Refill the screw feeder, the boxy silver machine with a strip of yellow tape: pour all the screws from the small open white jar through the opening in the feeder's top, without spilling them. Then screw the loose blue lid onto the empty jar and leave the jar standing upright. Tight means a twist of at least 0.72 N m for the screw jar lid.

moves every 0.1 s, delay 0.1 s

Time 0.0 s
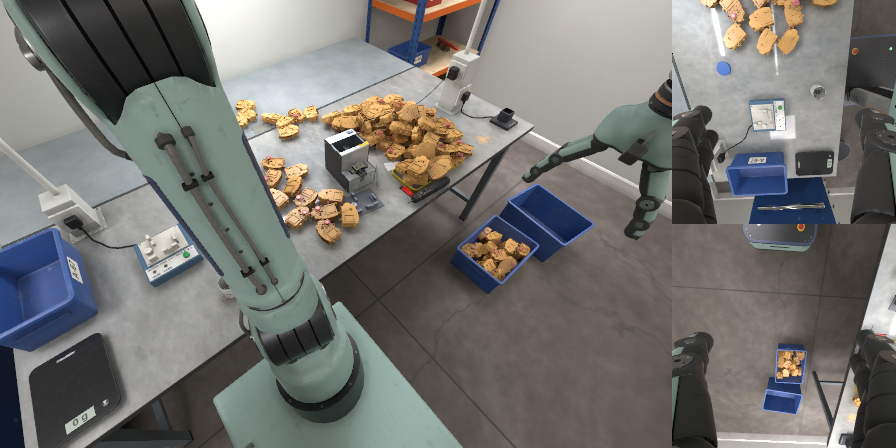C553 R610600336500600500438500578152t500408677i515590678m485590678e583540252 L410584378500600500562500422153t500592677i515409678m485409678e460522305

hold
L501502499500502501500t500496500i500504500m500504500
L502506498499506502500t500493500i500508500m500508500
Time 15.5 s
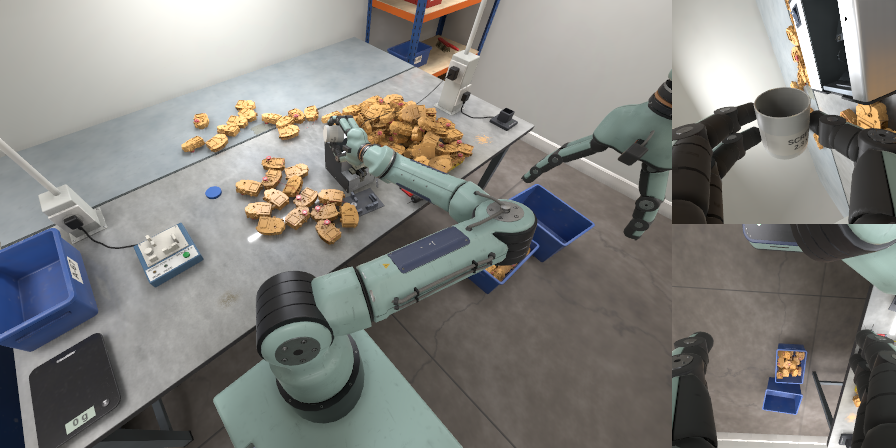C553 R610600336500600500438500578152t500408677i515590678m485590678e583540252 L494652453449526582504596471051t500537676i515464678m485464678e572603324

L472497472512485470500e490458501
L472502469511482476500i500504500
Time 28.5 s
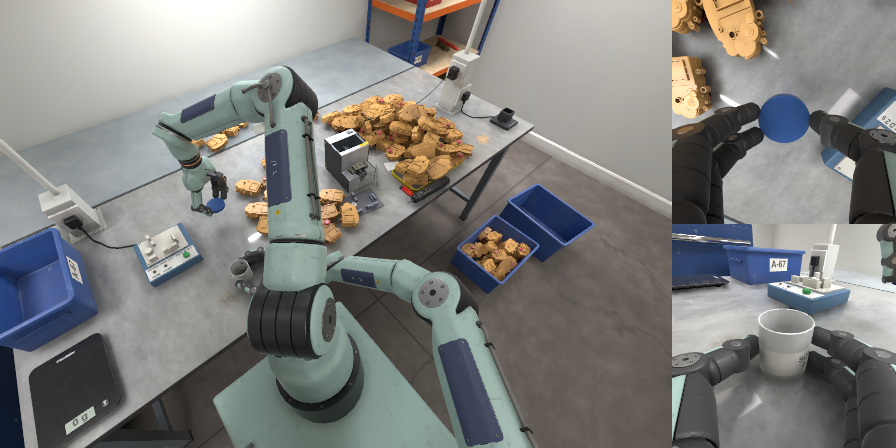C553 R427701349402521504504500600049t500464676i515536678m485535678e549635299 L398682400500600503489503401052t500539677i515465678m485465678e477574377

L525499453498465499500
L525500453498465500500e523488493
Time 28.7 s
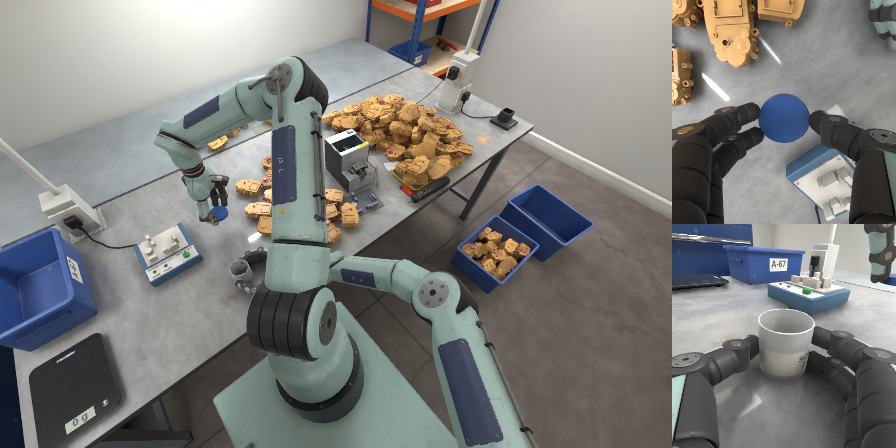C553 R427701349402521504504500600049t500464676i515536678m485535678e549635299 L403682390500600502515502401052t500539677i515465678m485465678e482570375

L524500453499465500500e521490493
L524501453499465499500e518490493
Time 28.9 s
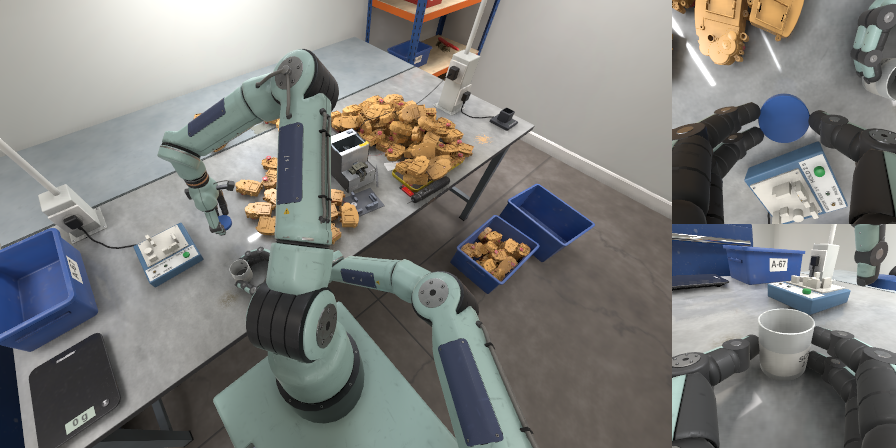C553 R427701349402521504504500600049t500464676i515536678m485535678e549635299 L408682380500600501540501409052t500539677i515465678m485465678e487568374

L525501453499465499500
L523502455498468500500
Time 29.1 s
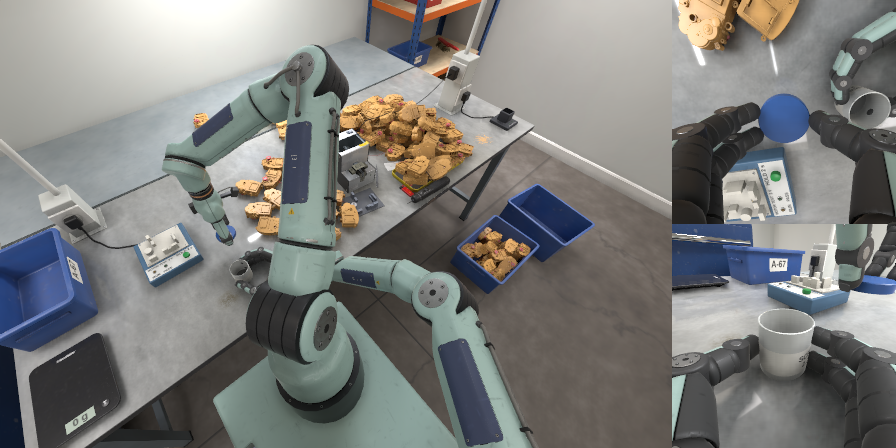C553 R427701349402521504504500600049t500464676i515536678m485535678e549635299 L414682369500600502563501422052t500539677i515465678m485465678e490565372

L522503459498472500500
L519504465499478499500
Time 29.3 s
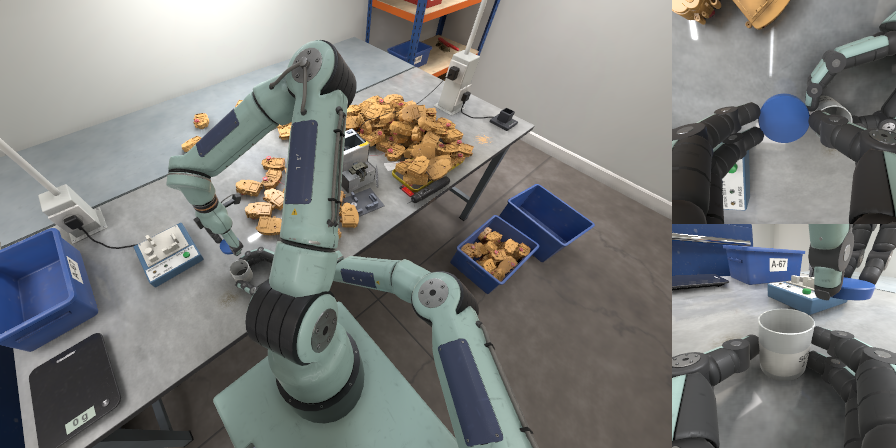C553 R427701349402521504504500600049t500464676i515536678m485535678e549635299 L419683360499600501579501439052t500539677i515465678m485465678e493563370

L514505473499485499500e503499499
L510505481499492500500e503503501
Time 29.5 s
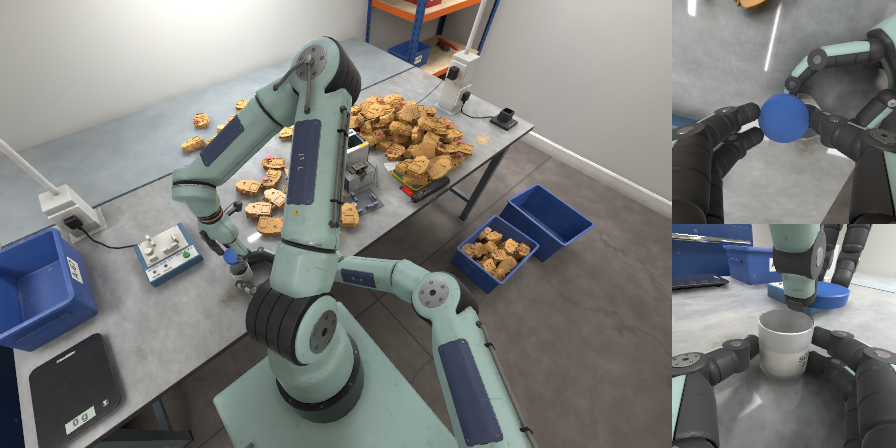C553 R427701349402521504504500600049t500464676i515536678m485535678e549635299 L422683353500600501588500452052t500539677i515465678m485465678e493563369

L506505489e501503501
L503503494e499502501
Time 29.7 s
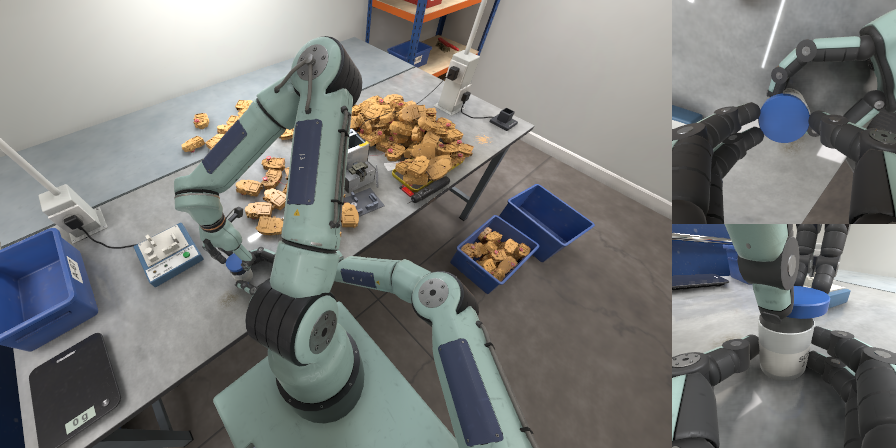C553 R427701348402521504504500600049t500464676i515536678m485535678e549635299 L424685349500600500590500456052t500539677i515465678m485465678e494563369

hold
hold
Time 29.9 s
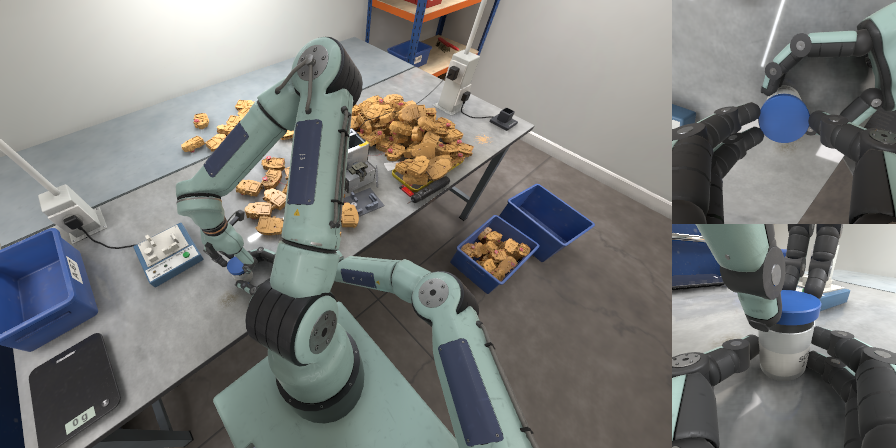C553 R427701349402521504504500600049t500464676i515536678m485535678e549635299 L425685349500600500590500456052t500539677i515465678m485465678e493563370

hold
L500501500
L499503500
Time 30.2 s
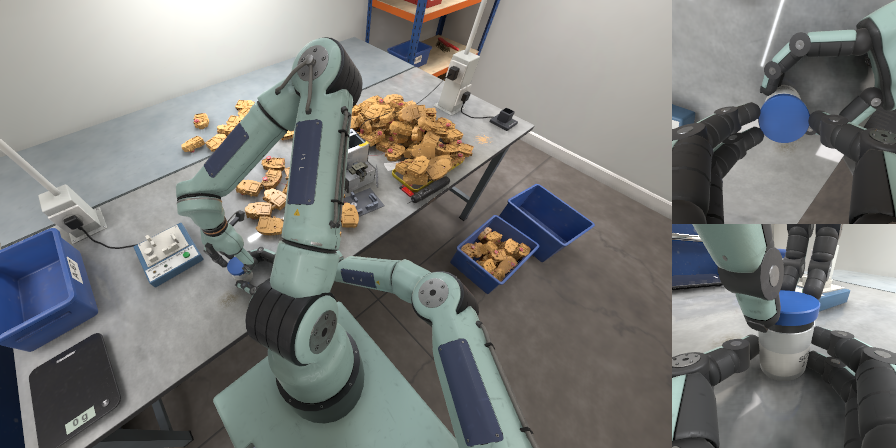C553 R427701349402521504504500600049t500464676i515536678m485535678e549635299 L425685349500600500590500456052t500539677i515465678m485465678e493563370

L499505501
L499506501
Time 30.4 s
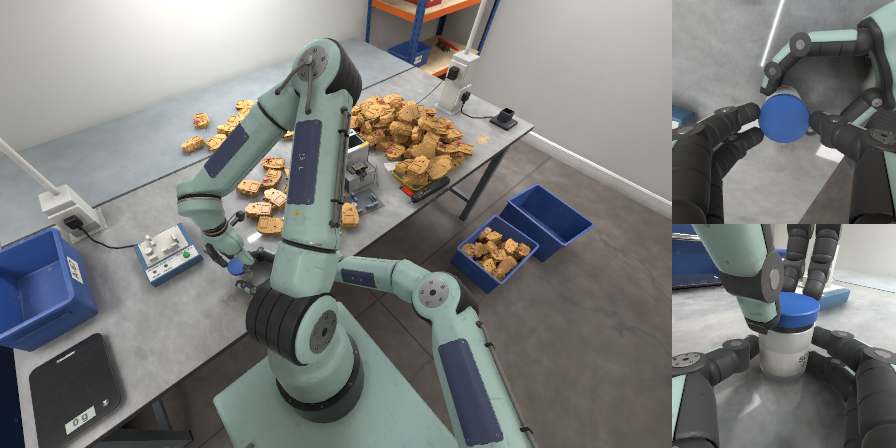C553 R427701349402521504504500600049t500464676i515536678m485535678e549635299 L424686349500600500590500456052t500539677i515465678m485465678e493564370

L499506500
L500506500
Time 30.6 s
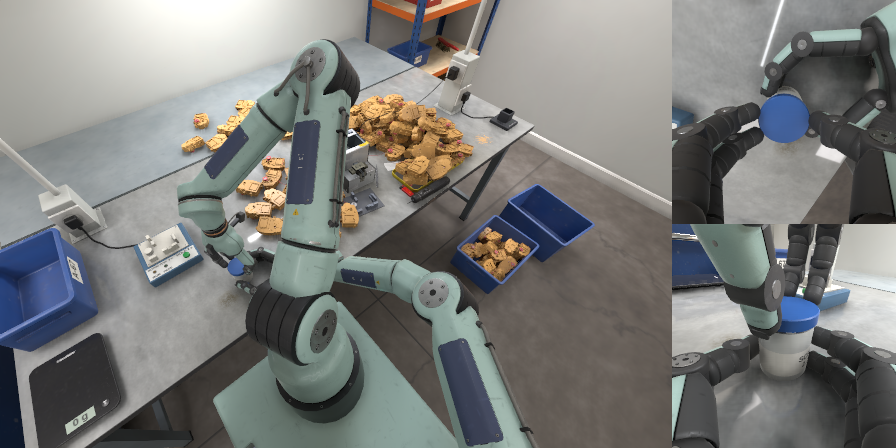C553 R427701349402521504504500600049t500464676i515536678m485535678e549635299 L424688349500600500590500456052t500539677i515465678m485465678e492565371

L500505500
L500504500
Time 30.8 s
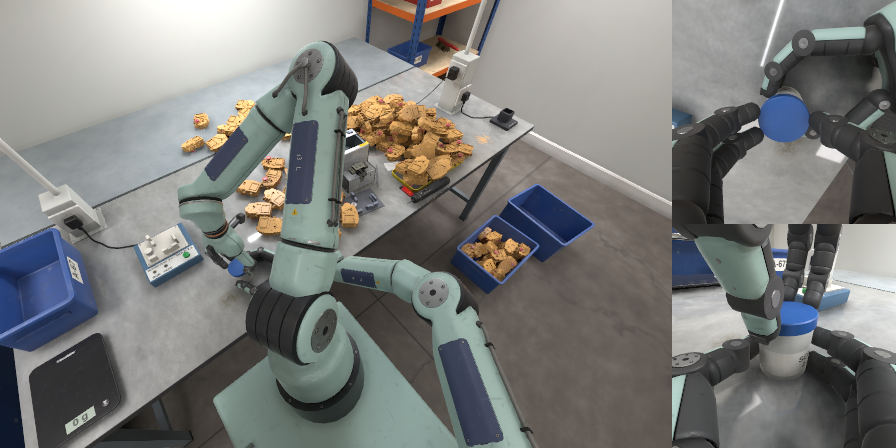C553 R427701349402521504504500600049t500464676i515536678m485535678e549635299 L424689349500600500590500456052t500539677i515465678m485465678e491566372

hold
hold
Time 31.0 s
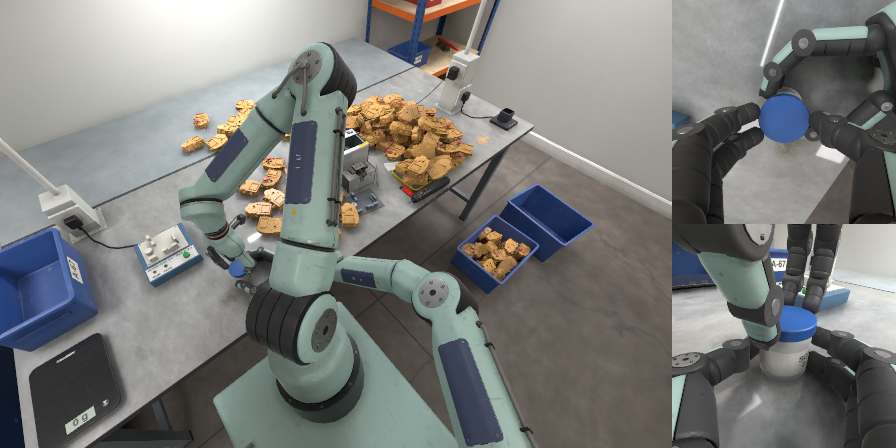C553 R427701349402521504504500600049t500464676i515536678m485535678e549635299 L424690349500600500590500456052t500539677i515465678m485465678e491566372

L500501500500504500500t500492498i500505499m500505499
L500502500500509500500t500484496i500511498m500511498
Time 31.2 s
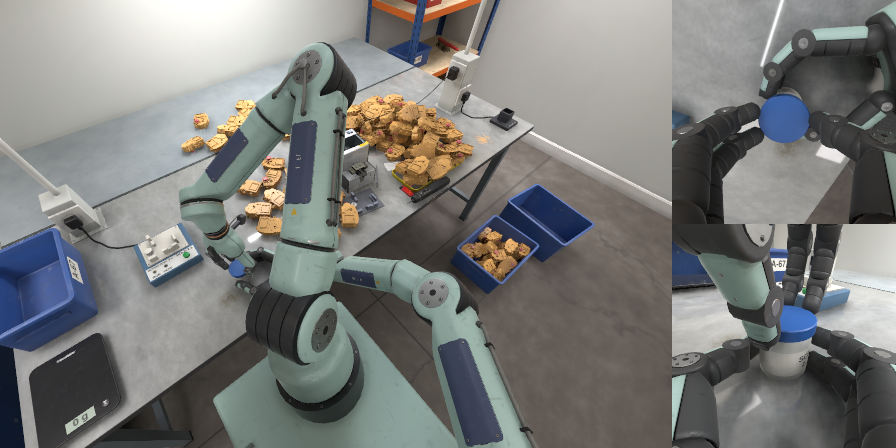C553 R427701349402521504504500600049t500464676i515536678m485535678e549635299 L424690349500600500589500455052t500539677i515465678m485465678e491566372

L500502500500519500500t500475492i500519495m500518495e501506503
L500502500500529500500t500473492i500520495m500520495e504511505
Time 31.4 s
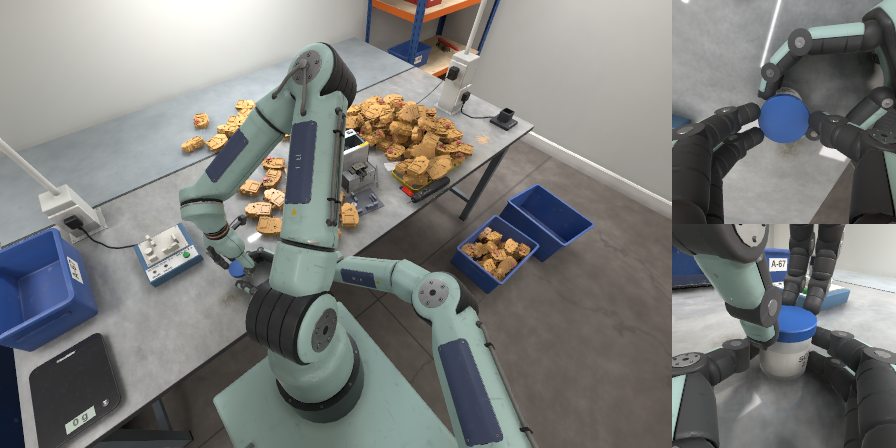C553 R427701349402521504504500600049t500464676i515536678m485535678e549635299 L424690349500600500585500447051t500538676i515465678m485466678e491567372

L500503501500537500500t500473492i500520495m500520495e507516508
L500503501500541500500
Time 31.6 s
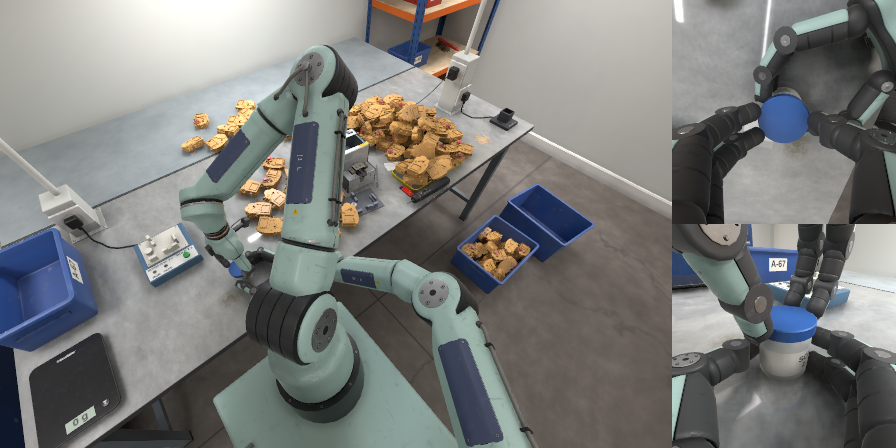C553 R427701349402521504504500600049t500464676i515536678m485535678e549635299 L424690349500600500570500429049t500537676i515466678m485466677e493569374

L500503501500543500500i500520495e504512506
L500503500500544500500
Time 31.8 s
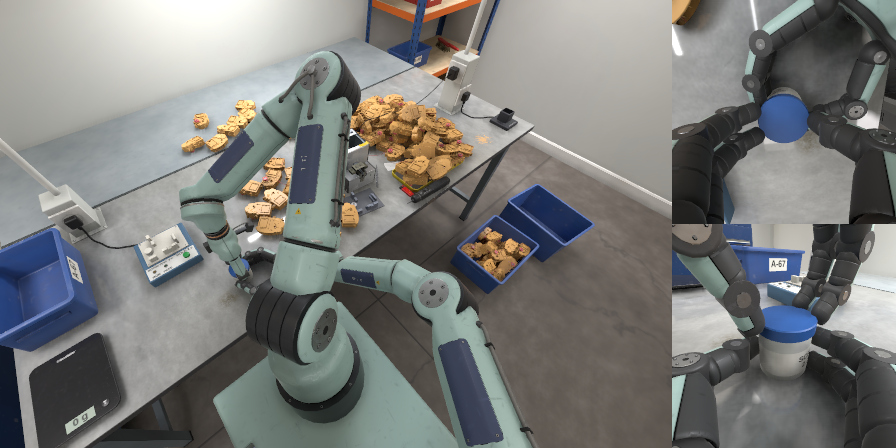C553 R427701349402521504504500600049t500464676i515536678m485535678e549635299 L424690349500600500546500411049t500537676i515466678m485466677e494571375

L500503500500544500500e504513506
L501502500500544500500
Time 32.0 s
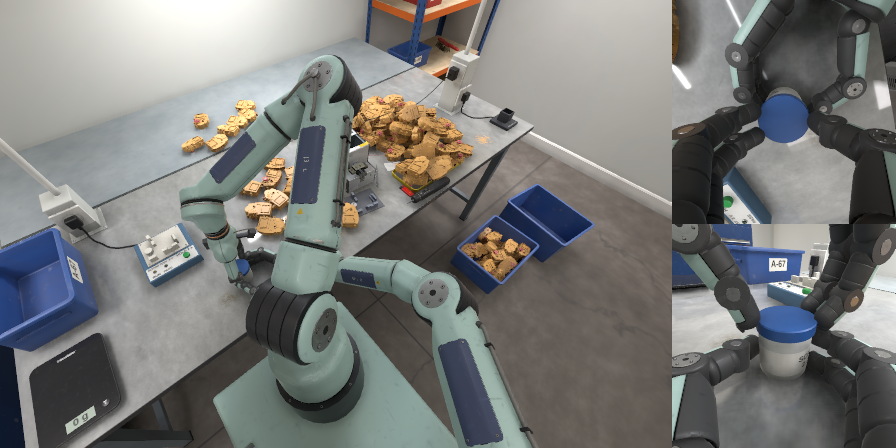C553 R427702349402521504504500600049t500464676i515536678m485535678e549635299 L424690349500600500515500401049t500537676i515466678m485466677e495573376

L500503500500544500500e504513505
L501503500500544499500
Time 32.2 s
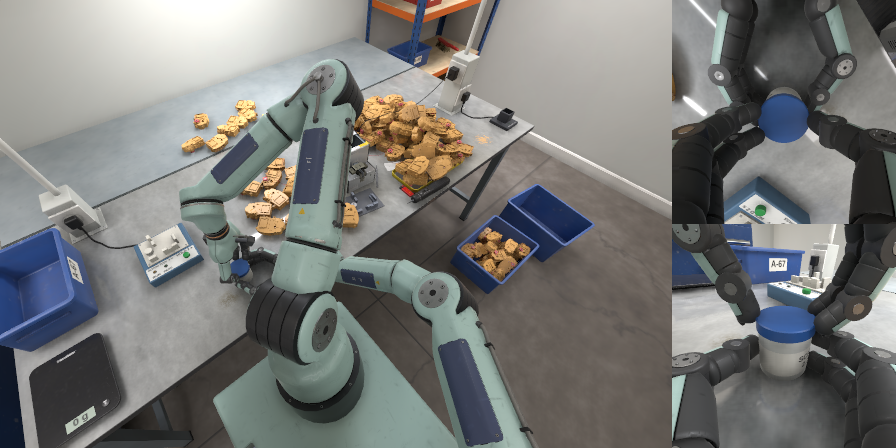C553 R427701349402521504504500600049t500464676i515536678m485535678e549635299 L424690349500600500483500401049t500537676i515466678m485466677e496576376

L501503500500544500500e504513505
L501503500500544500500
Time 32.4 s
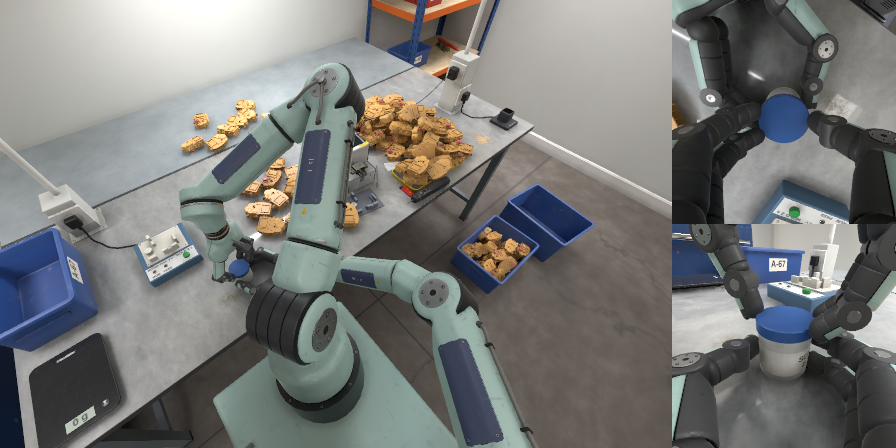C553 R427701349402521504504500600049t500464676i515536678m485535678e549635299 L424690349500600500453500412049t500537676i515466678m485466677e497577377

L501503500500544500500e505516506
L500504500500544500500
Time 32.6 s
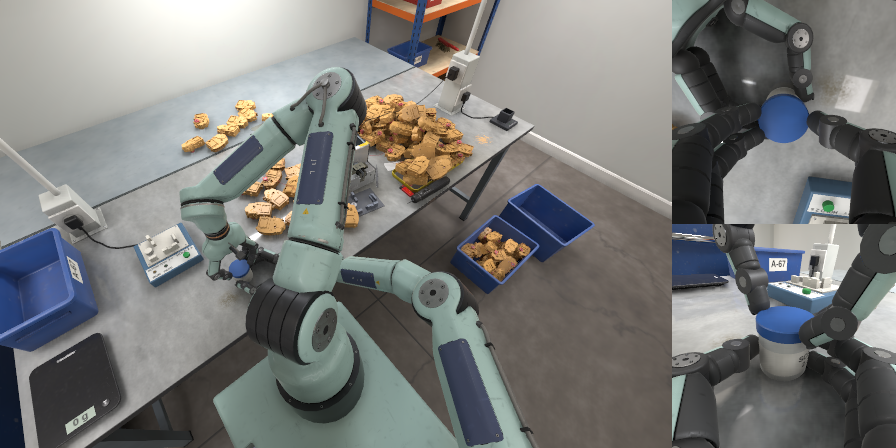C553 R427701349402521504504500600049t500464676i515536678m485535678e549635299 L424690349500600500427500431049t500537676i515466678m485466677e498580378

L500505500500542500500
L500506499500538500500e502515505
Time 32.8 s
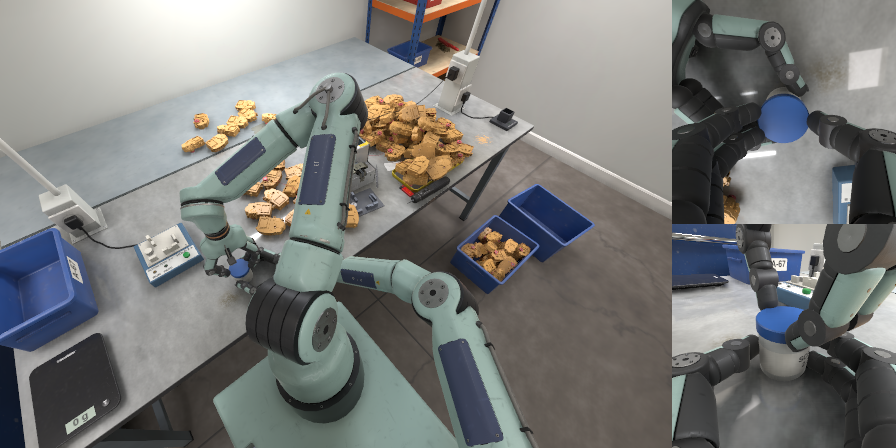C553 R427701349402521504504500600049t500464676i515536678m485535678e549635299 L424690349500600500409500458049t500537676i515466678m485466677e499583379

L500507499500534500500e503518506
L501507499499531500500e503517505
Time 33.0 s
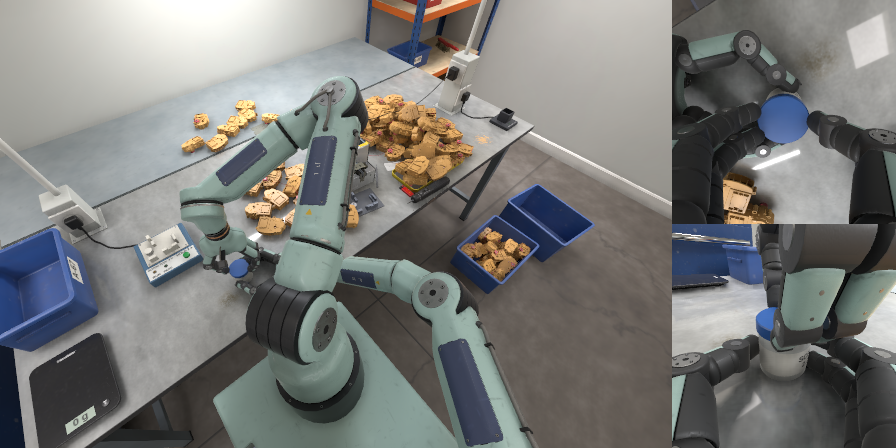C553 R427701349402521504504500600049t500464676i515536678m485535678e549635299 L424690349500600501401500483049t500537676i515466678m485466677e500585380

L500507499499528500500e501515504
L500507499499526500500e502515504
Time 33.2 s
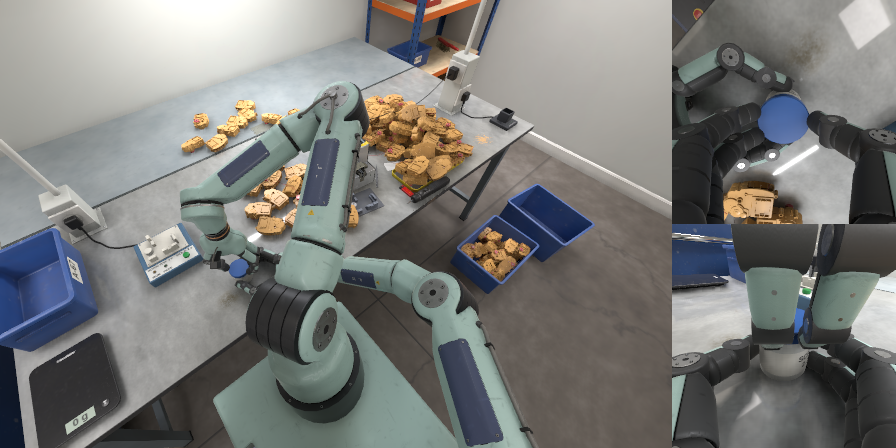C553 R426701349402521504504500600049t500464676i515536678m485535678e549635299 L424690349500600500400500505049t500537676i515466678m485466677e500588381

L500507499500524500500e501514504
R500499500500499500500 L500507500500522500500
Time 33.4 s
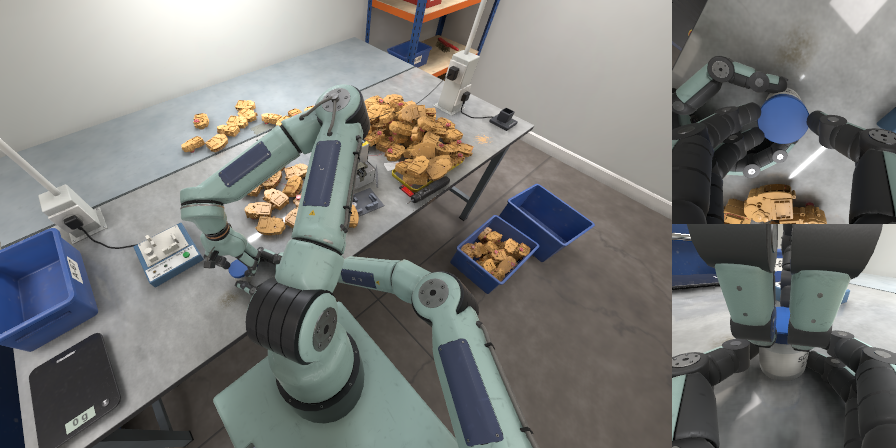C553 R426701349402521505505500600049t500463676i515535677m485534677e549635299 L424690349500600500402499522049t500537676i515466678m485466677e501589381

L500507500499517500500
Rt500528491i500481496 L501507500499512500500
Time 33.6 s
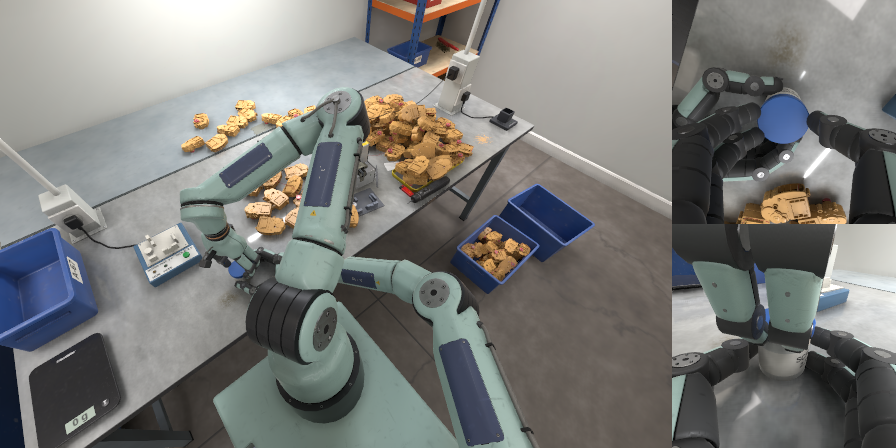C553 R426701349402521505505500600049t500462677i515534677m485534677e550635299 L424690349499600501406499535049t500537676i515465678m485466677e501590381

L501507500499509499500
R500500500500500500500 L500500500500500500500
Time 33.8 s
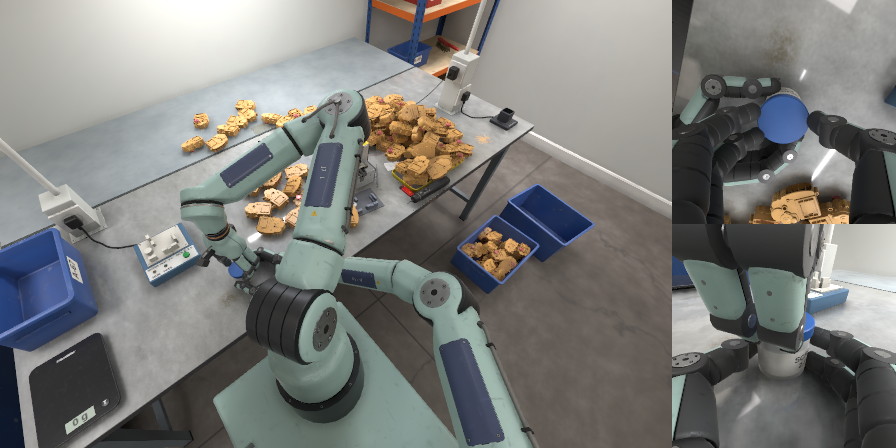C553 R426701349402521505506501600049t500462677i515534677m485533677e550635299 L424690349499600500408499540049t500537676i515465678m485466677e501591381

hold
L500502500
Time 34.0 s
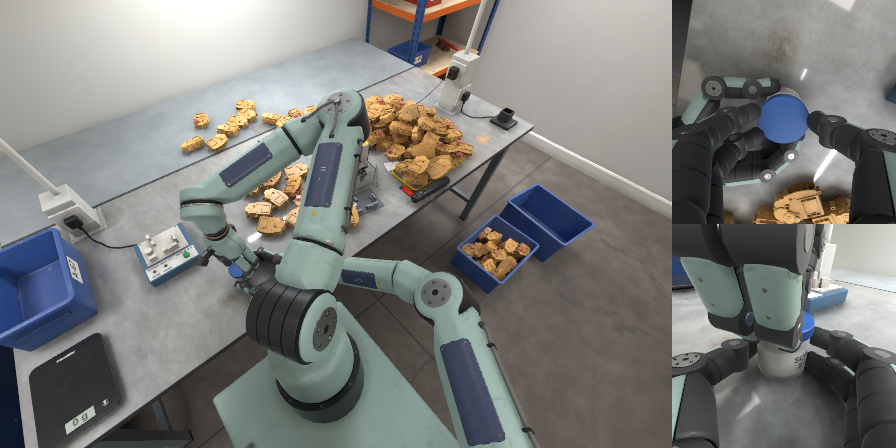C553 R426701349402521507507501600049t500462677i515534677m485533677e551635299 L424689349499600501407499537048t500536676i515466678m485466677e502589381

R500500500
hold
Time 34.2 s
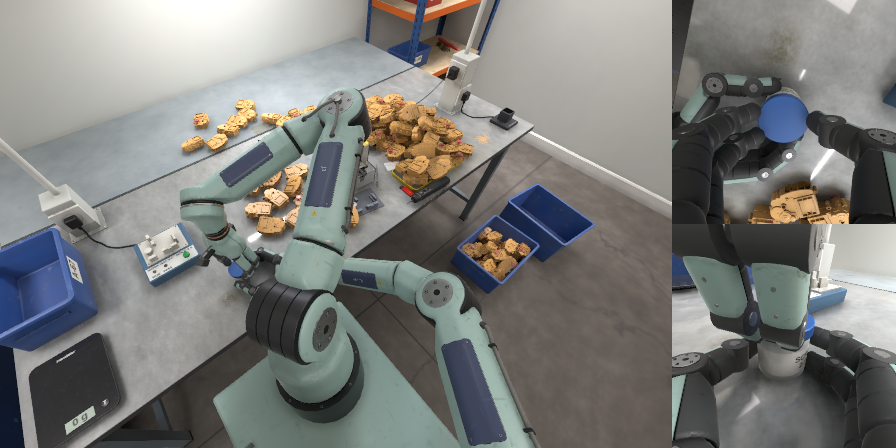C553 R426701349402521507507501600049t500462677i515534677m485533677e551635299 L424690349499600501407499537048t500536676i515465678m485466677e502590381

Rt500526492i500483496m500483496 Lt500477493i500519495m500518495
Rt500512497i500492499m500492499 L500501500t500490497i500509498m500508498
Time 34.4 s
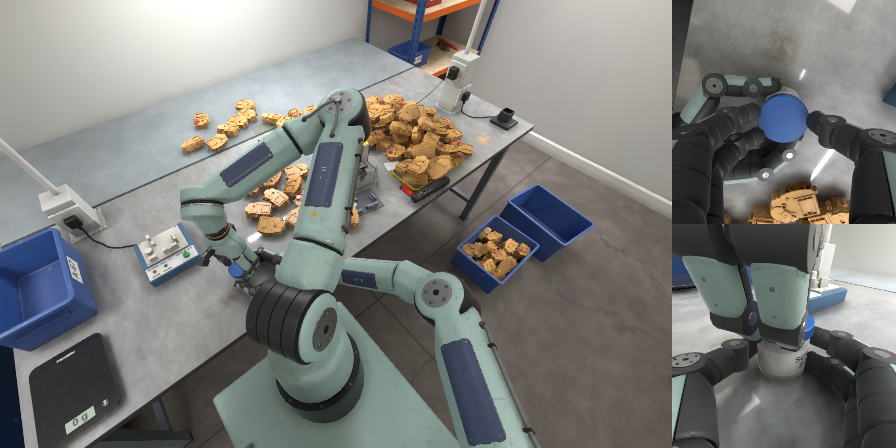C553 R426701349402521506507501600050t500462677i515534677m485534677e550635299 L424689349499600501407499538049t500537676i515465678m485466677e502590381

Rt500499500i500500501m500500501 L500500500t500501500i500500501m500500501
Ri500501500m500501500 Li500499500m500499500
L500500499
R503500499 L500497499t500499500
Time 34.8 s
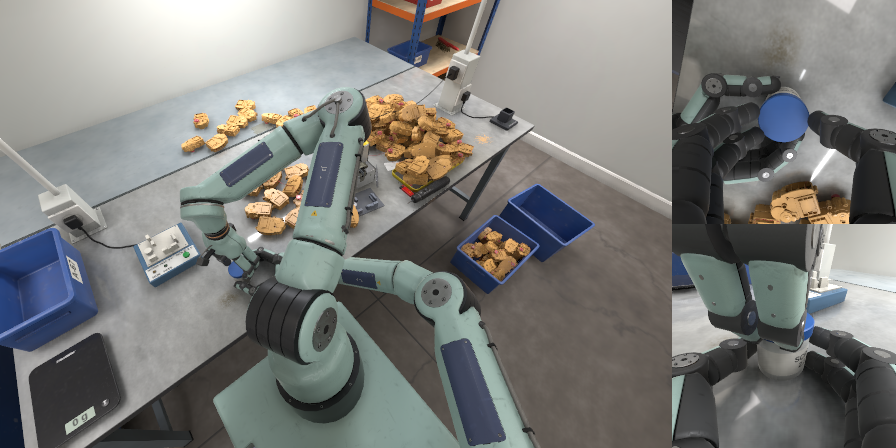C553 R426701349402521506506501600053t500460677i515536678m485535677e550635299 L424689349499600501408499538052t500539676i515464678m485465678e502589381

R507499499t500500499i500501500m500501500 L500492500t500501500i500499500m500499500
R515497499t500496500i500505500m500505500 L500483500t500504500i500495500m500495500
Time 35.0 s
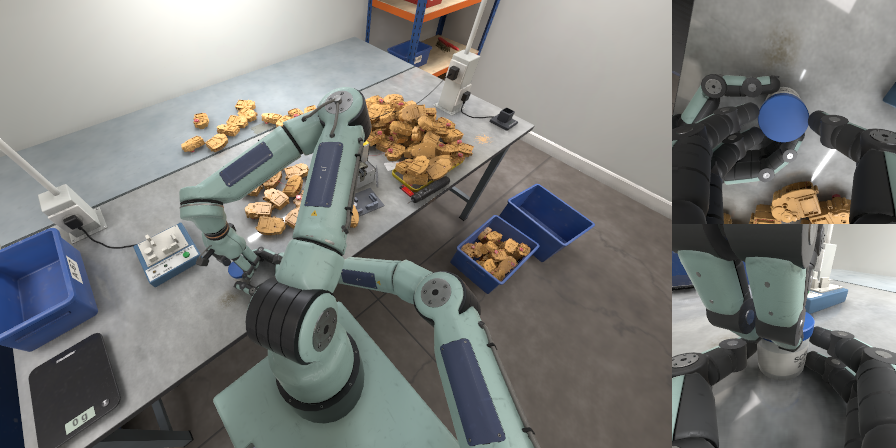C553 R427701349402521506506501600054t500460677i515536678m485535677e552634299 L424689349499600500408499539052t500538676i515463678m485464678e502588380

R522495498t500492499i500510500m500510500 L500474500t500509500i500491500m500490500e507487494
R529491498t500489500i500512500m500512501 L501466500t500511500i500489500m500488500e509483491
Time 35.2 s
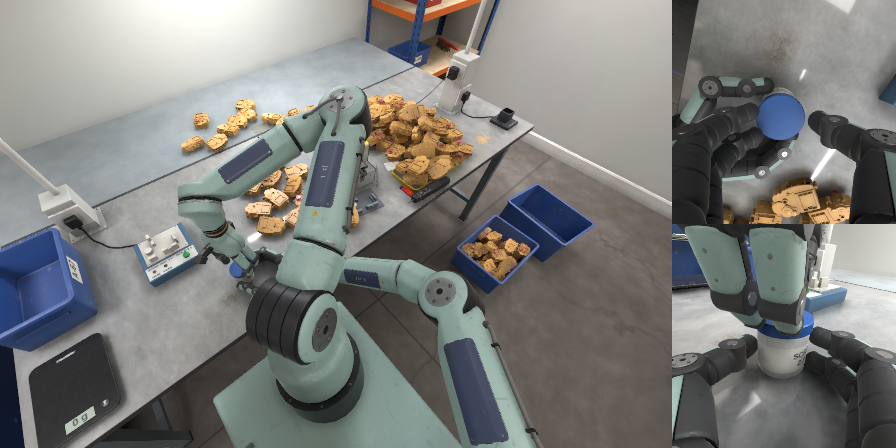C553 R431700348402521506506501600057t500458677i515538678m485537677e556633299 L424684349499600500408499539056t500540676i515461678m485462678e504585379

R533488498i500511500m500511501 L501461500t500510501i500490500m500489500e510480489
R532485499 L500462500e509480489
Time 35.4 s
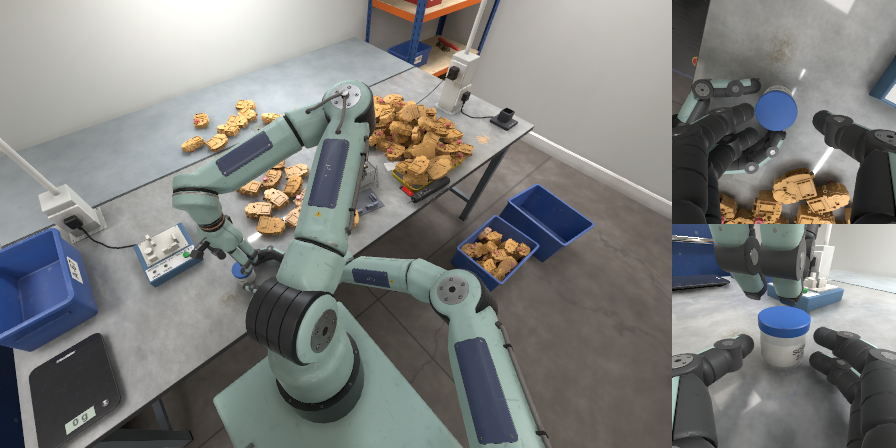C553 R437698348402521506506500600072t500451676i515546678m485545678e563630298 L424677349499600501408499539071t500547676i515455678m485455678e506581377

R527484498m500504500 L500467500e507483490
R519486499 L499475500t500501500e504488493
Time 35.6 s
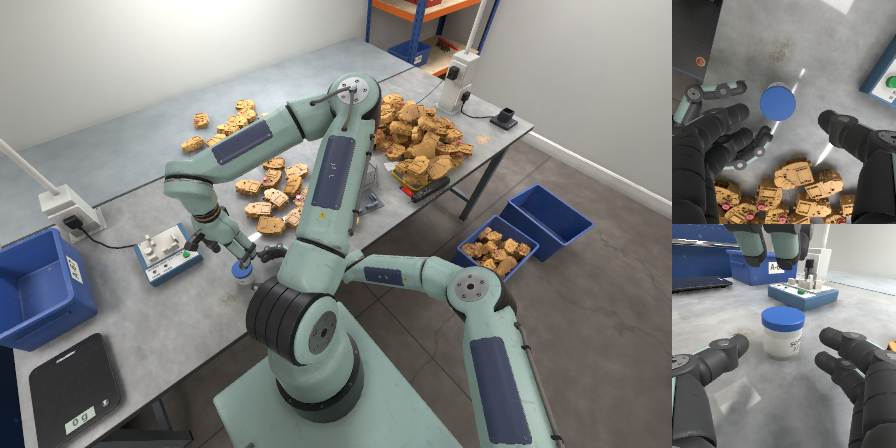C553 R444695348402521506506500600079t500448677i515550678m485549678e568626298 L424668349499600501408499539078t500551677i515451678m485451678e507577374

R512490499 L500483500
R506495499 L500491500
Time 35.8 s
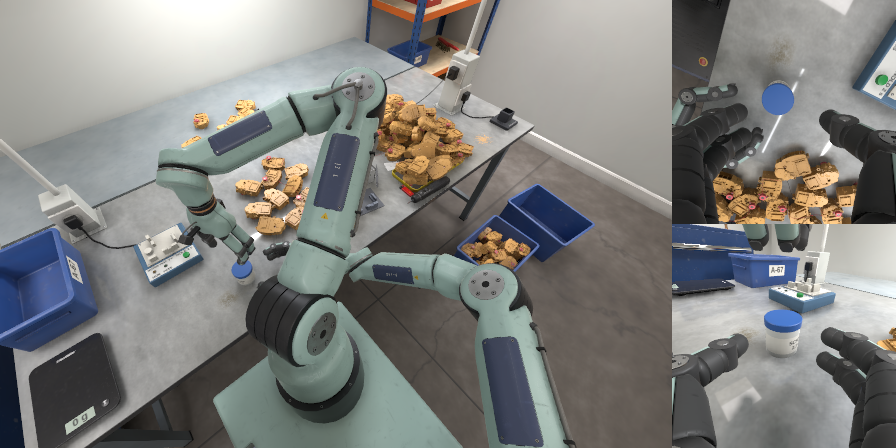C553 R448692348402521506506500600080t500448677i515550678m485550678e571624298 L424664349499600500408499539079t500552677i515450678m485450678e508575373

L500497500
R501500500
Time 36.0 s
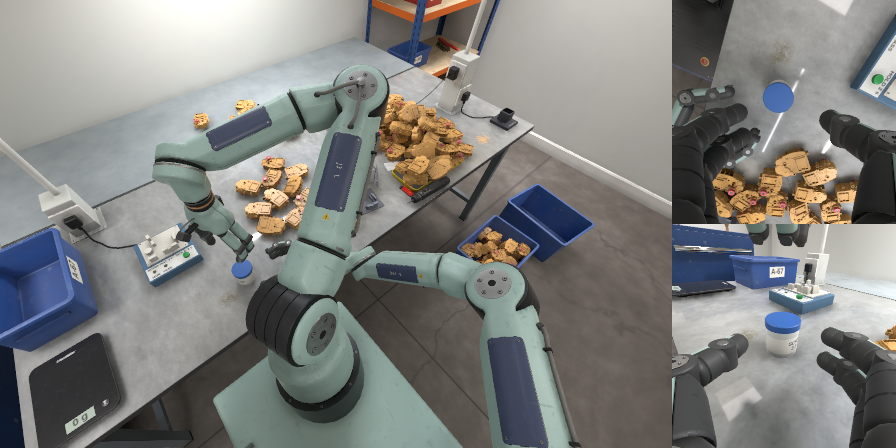C553 R449691347402521506506501600080t500448677i515550678m485550678e571623298 L424662349499600500408499539079t500552677i515450678m485450678e508575373

hold
R500500500
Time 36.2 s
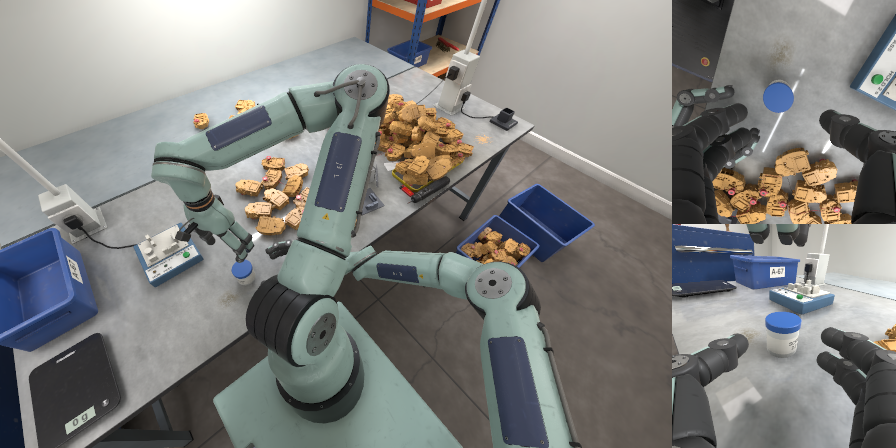C553 R449691347402521505506501600080t500448677i515550678m485550678e571623298 L424662349499600500408499539079t500552677i515450678m485450678e508575373

hold
hold
